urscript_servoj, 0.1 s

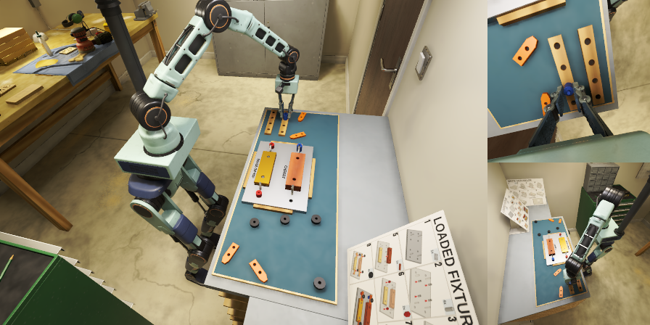R joints -50 47 -7 84 6 50 -48, 429 409 56, 0 0 -100, -100 0 0, 21. Torso joints 402. Base. Camera 549 -608 786, -23 66 -72, 96 25 -8
servoj([-0.8760, 0.8179, -0.1168, 1.4695, 0.1105, 0.8642, -0.8431])
rq_move(217)
set_torso([0.402])
set_base([0.000, 0.000, 0.0000])

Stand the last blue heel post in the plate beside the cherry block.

servoj([-0.8763, 0.8077, -0.1170, 1.4699, 0.1089, 0.8732, -0.8422])
rq_move(232)
